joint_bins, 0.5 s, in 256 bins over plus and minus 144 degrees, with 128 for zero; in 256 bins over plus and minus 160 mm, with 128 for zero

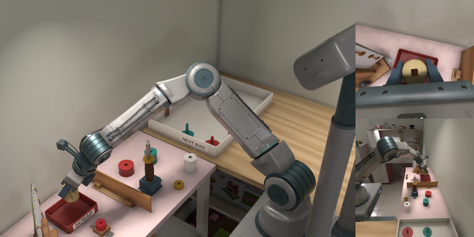R joints 8 51 61 95 -83 46 -112, 643 315 111, 52 17 -83, 31 -95 1, 45. Torso joints 431. Camera -249 966 1108, 48 -66 -58, -81 -58 -1

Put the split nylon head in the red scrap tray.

125 133 124 128 120 125 134 81 128
